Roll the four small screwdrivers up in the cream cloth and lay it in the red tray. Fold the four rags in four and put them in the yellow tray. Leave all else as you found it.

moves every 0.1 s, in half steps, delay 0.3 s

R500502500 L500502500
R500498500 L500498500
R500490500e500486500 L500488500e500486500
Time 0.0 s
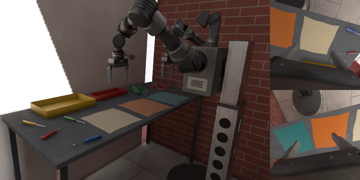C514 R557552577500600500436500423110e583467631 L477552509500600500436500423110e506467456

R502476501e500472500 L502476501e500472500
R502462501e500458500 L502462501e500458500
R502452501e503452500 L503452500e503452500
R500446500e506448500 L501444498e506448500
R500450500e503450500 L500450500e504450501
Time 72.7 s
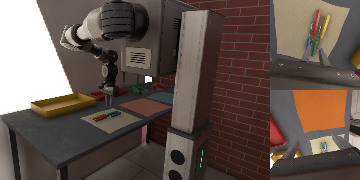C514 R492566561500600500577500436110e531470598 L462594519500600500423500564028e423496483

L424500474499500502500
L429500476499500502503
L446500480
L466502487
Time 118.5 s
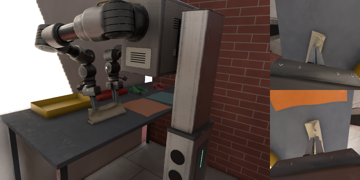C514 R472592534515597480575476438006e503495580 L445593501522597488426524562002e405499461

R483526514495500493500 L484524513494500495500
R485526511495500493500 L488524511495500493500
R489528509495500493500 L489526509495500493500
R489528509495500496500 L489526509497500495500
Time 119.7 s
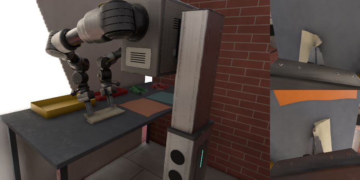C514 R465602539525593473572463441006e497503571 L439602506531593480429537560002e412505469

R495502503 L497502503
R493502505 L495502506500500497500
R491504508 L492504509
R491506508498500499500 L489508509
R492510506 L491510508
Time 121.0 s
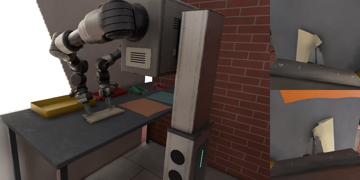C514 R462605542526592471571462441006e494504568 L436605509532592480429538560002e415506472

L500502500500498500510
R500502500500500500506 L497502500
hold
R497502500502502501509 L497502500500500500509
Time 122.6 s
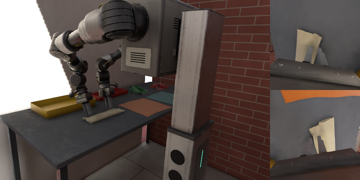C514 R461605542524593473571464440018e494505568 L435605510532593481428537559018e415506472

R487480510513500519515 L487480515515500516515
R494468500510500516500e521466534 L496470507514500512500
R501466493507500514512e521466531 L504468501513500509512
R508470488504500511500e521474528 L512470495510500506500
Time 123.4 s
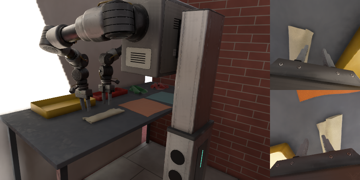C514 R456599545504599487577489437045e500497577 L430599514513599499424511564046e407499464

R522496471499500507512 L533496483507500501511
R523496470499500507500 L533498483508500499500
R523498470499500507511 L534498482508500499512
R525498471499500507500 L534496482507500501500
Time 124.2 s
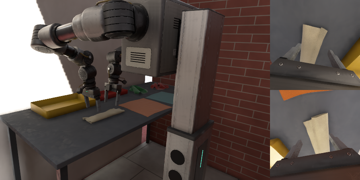C514 R465594534492599487577498436091e507497583 L443594508511599511423501564092e403499457

R501502498 L503502500
hold
hold
hold
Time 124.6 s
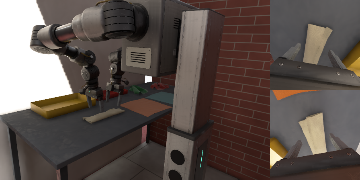C514 R467594531490599487577500436094e507497583 L446594506511599514423499564095e402500456

R501506498499500502496 L501506498500500500496e500496503
R503510497499500502488 L504510495500500500488e500498503
R507516495 L507516492
R511518494500500500488 L508518491500500500480
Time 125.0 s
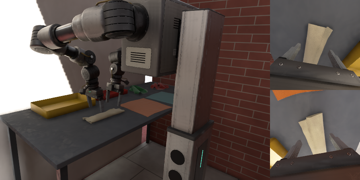C514 R467594531490599487577500436094e508497583 L446594507511599513423500564095e402500456

R512520492 L508522491
R509520492502500501493e500510497 L508522491500500500493
R508520494e500510497 L509522492
R508522494499500502497e501510498 L508520494500500500497
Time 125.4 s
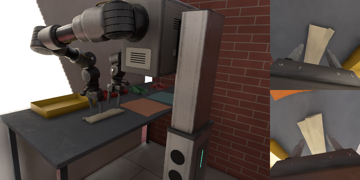C514 R468596531489598487577500436074e508500584 L448596505511599513423500564074e403501456

R507524495e504516498 L505522494
R505524497e503514497 L504524495
R501522498e501514496 L501524498
R500524500500500500508 L500524500500500500509
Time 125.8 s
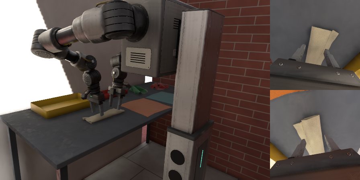C514 R470600529488598487577500436064e508502583 L449600504511599513423500564064e403505456

R496524502 L497524503
R495520503500500500512 L496522505500500500511
R496514505 L495514506
R497510503 L495508503
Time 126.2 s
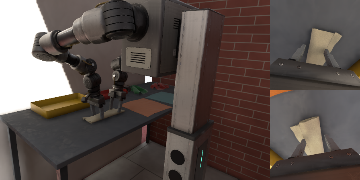C514 R471604529488598487577500436064e509505582 L449604503511599513423500564065e404508455

L499504502
hold
hold
R499502502500500500503 L499502502500500500504
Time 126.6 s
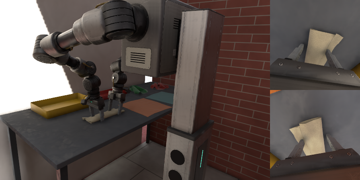C514 R470607530488598486577500436076e509507582 L449607504511599513423500564076e405510455

R497502503500500500510 L497502503500502500511
R493502505 L495502503
R493502505500500500517 L493502505500500500507
R492502506 L492502506
R492502506500500500507 L493502508501500498507
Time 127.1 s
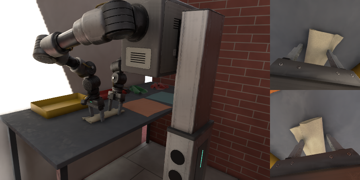C514 R469607530488598486577500436084e509507582 L448607505511599513424500564087e405510455

R492502506 L493502508
R493502505501500498507 L493502505500500500507
R493500505 L493502505
R492502506 L493502505
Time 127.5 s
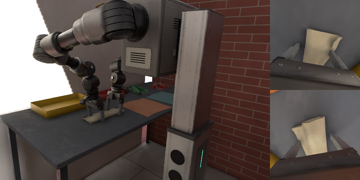C514 R468608531488598486577500436101e509507582 L447607506511598513423500564101e405509455

R495502506 L495502506
R497502503
L499502502
hold
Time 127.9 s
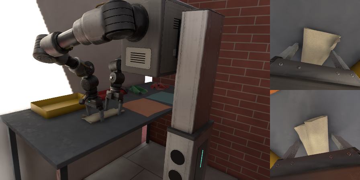C514 R466607532489599487577500436108e508507581 L445608507511598513423500564108e405509455

hold
R500498500 L500498500
R498492499 L502492501
R498486499 L502486501
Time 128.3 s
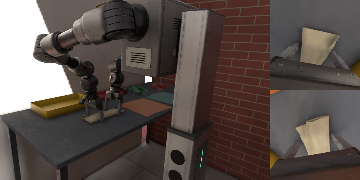C514 R466607533489599487577500436108e508507581 L445608507511598513423500564108e405509456

R498484496499500502488 L503482500500500500488
R504484493 L507482498
R508488491500500500474 L511486494500500500478
R512492489 L513492490
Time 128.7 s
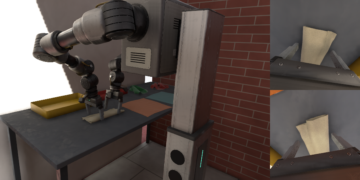C514 R466605532489599487577500436108e508506581 L445605508511598513423500564108e404508456

R512496489500500500486 L515496489500500500486
R513500488 L513500490
R515504489500500500496 L512504489500500500496
R511512491 L509512492
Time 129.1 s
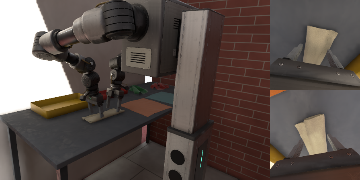C514 R467603531489598487577500436075e508504582 L447602506511598513423500564075e404506456

R507518495 L507520492
R503524497 L503524497e503506503
R500524500 L500524500e503506503
R500518500 L499518502
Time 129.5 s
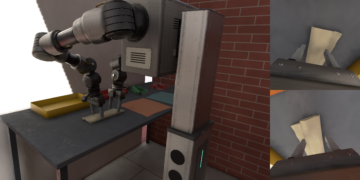C514 R470604529488598487577500436064e508505582 L450603504511598513423500564065e404507455

R500512500 L502512501
hold
L501504498
hold
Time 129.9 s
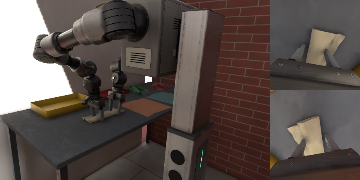C514 R470607529489598487577500436064e509508581 L449607504511598513423500564065e405509456

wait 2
R499502502500500500497 L499502502500500500497
R496502505 L496502505
R493502505 L495502506500500500497
R493502505500500500497 L493502505
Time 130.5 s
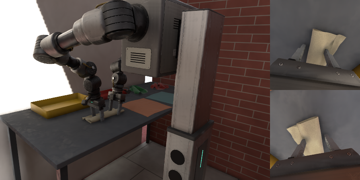C514 R470608528489598487577500436064e509509581 L450608504511598513423500564065e405510456

R495502503 L495502503500500500497
R497502503500500500497 L496500502
R499502502e496492499 L499500502500500500497
R499502502500500500497
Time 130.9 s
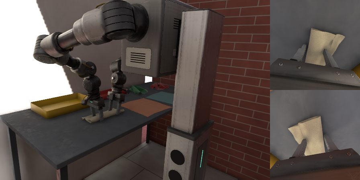C514 R469608529489598487577500436059e509508581 L449608505511598513423500564059e405510456

L500502500500500500497
R502502501500500500497 L500504500
L500502500500500500497
R500502500500500500497
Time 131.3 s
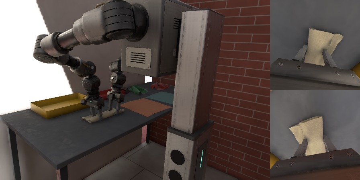C514 R468608530488598487577500436053e508507581 L448607505511598513423500564053e405509456

L500502500500500500497
R501502498500500500497
L500502500500500500497
R500502500500500500497
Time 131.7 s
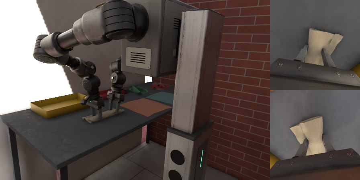C514 R468608530488598487577500436047e508507581 L448608505511598513423500564047e405509456

L500502500500500500497
R500502500500500500497
L500502500500500500497
R500502500500500500497
